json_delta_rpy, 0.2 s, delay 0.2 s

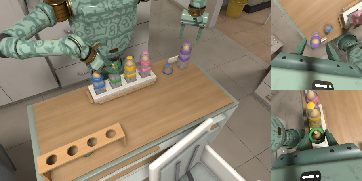R 443 -119 163, 0 66 -75, 100 0 -1, 54. L 486 268 224, 0 -1 -100, -70 -71 0, 66. Base. Camera 1050 -308 725, -58 30 -76, 46 89 0

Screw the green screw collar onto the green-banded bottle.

{"right": {"position": {"x": -0.1, "y": 3.2, "z": -2.3}, "rotation": {"roll": -5.5, "pitch": 0.3, "yaw": 0.0}, "grip": 0.46}}
